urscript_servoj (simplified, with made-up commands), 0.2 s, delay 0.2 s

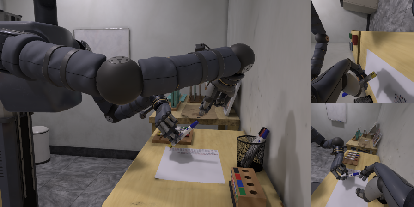R joints 77 27 -68 64 118 -81 -32, 567 -59 203, -42 20 -88, 28 96 9, 28, tips 15 25 124, 23 68 125, 6 68 125, -10 40 66, -21 39 59. L joints 19 28 -30 118 60 -63 -84, 485 37 80, 67 -27 -69, 35 94 -3, 10, tips 15 -31 124, 24 -57 125, 6 -57 125, -10 -42 56, -22 -42 51. Torso joints 625. Base. Camera 473 -866 354, -7 98 -16, 100 7 0
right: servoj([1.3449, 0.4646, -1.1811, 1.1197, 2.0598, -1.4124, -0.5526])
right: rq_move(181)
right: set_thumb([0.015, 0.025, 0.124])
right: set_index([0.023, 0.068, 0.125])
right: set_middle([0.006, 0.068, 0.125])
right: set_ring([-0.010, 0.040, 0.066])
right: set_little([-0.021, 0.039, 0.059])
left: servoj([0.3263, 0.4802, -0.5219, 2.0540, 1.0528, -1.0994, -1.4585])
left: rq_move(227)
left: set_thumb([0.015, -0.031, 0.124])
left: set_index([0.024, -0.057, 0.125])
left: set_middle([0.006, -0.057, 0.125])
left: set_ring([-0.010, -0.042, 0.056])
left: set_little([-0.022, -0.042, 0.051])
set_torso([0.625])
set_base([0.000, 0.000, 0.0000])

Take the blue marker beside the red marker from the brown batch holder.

right: rq_move(180)
right: set_index([0.023, 0.068, 0.126])
left: servoj([0.3056, 0.3722, -0.6134, 1.9794, 0.9779, -0.8829, -1.7035])
left: rq_move(255)
left: set_thumb([0.017, -0.052, 0.117])
left: set_index([0.022, -0.046, 0.122])
left: set_middle([0.005, -0.047, 0.120])
left: set_ring([-0.011, -0.042, 0.056])
set_base([0.000, 0.000, -0.0001])
